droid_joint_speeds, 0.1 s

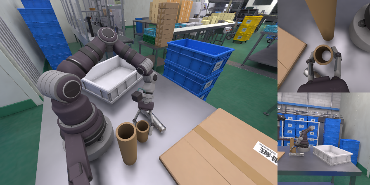R joints -35 66 -60 106 -31 50 -36, 167 -106 859, -47 -44 -76, -68 73 0, 47. Camera 47 -268 1197, 42 65 -64, 84 -54 0

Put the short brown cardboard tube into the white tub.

[-0.15, -0.21, -0.20, 0.14, 0.00, 0.15, -0.12, 0.61]
